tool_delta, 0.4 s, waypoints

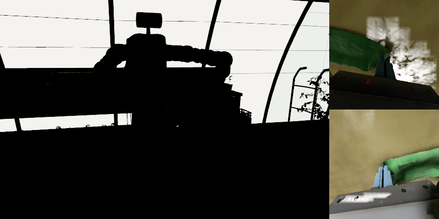R 71 442 1162, 18 98 11, -22 -7 97, 2. L 154 441 1183, -22 98 2, 22 7 -97, 3. Base. Camera 1282, 0 23 97, 100 -1 0

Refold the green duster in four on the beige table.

R487582451528499494499 L491421450472500505498 B500500500
